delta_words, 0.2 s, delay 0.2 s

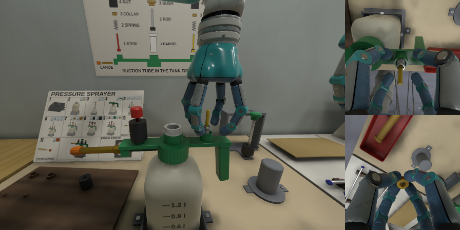R 276 36 171, 0 100 -1, 14 1 99, 12, tips 0 -12 123, 12 0 123, 0 13 123, -13 0 123. L 66 81 207, -1 100 0, 65 1 76, 44, tips 0 29 123, 29 0 123, 0 -28 123, -28 0 123. Base. Head 22 17. Camera 321, 0 30 95, 100 0 0

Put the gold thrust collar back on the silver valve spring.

R right 0 close 12t500507497i490499495m501491495r510499495 L up 19 open 1t500500500i501500500m500500500r500500500 B500500500
